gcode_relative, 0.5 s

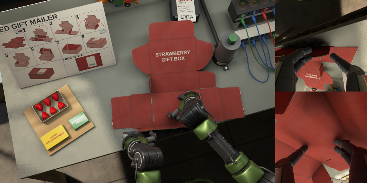R 528 -36 822, 19 25 -95, -71 70 4, 69, tips 0 -44 146, 12 42 146, -12 42 146. L 445 136 877, 35 -34 -87, 48 87 -14, 48, tips 0 33 145, 12 -32 146, -12 -32 146. Base. Camera 231 211 2168, 29 -8 -95, -27 -96 0

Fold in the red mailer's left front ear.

T1 G91 G1 X0.0 Y0.0 Z0.0 A0.0 B0.0 C0.0 S67.7
T1 M100 (thumb) 0.0 0.9 -0.3
T2 G91 G1 X26.7 Y-35.3 Z-22.3 A4.4 B-2.7 C0.5 S51.4
T2 M100 (thumb) 0.0 2.4 0.1
T2 M100 (index) 0.0 -1.0 0.0
T2 M100 (middle) 0.0 -1.7 0.1
